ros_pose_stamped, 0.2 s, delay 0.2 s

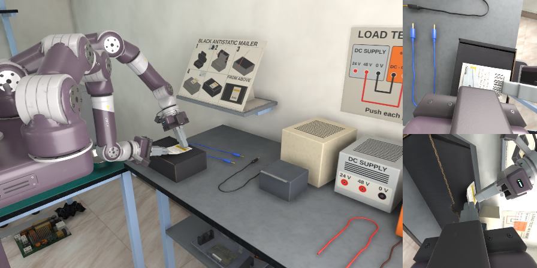R 466 25 92, 94 -1 -34, 34 0 94, 0. L 556 12 93, 1 -47 -88, -100 1 -1, 0. Base. Camera -114 -851 579, 61 69 -38, 74 -68 -5
right_pose: {position: {x: 0.4664, y: 0.0254, z: 0.0925}, orientation: {x: 0.582, y: 0.575, z: 0.404, w: 0.410}}
right_gripper: {position: 0.0003}
left_pose: {position: {x: 0.5555, y: 0.0119, z: 0.0931}, orientation: {x: 0.681, y: -0.690, z: 0.175, w: 0.168}}
left_gripper: {position: 0.0000}
base: {forward: 0.0000, left: 0.0000, turn_left: 0.000}

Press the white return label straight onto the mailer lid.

right_pose: {position: {x: 0.4662, y: 0.0254, z: 0.0926}, orientation: {x: 0.582, y: 0.574, z: 0.404, w: 0.410}}
right_gripper: {position: 0.0133}
left_pose: {position: {x: 0.5546, y: 0.0116, z: 0.0882}, orientation: {x: 0.682, y: -0.690, z: 0.174, w: 0.168}}
left_gripper: {position: 0.0003}
base: {forward: 0.0000, left: 0.0001, turn_left: 0.000}
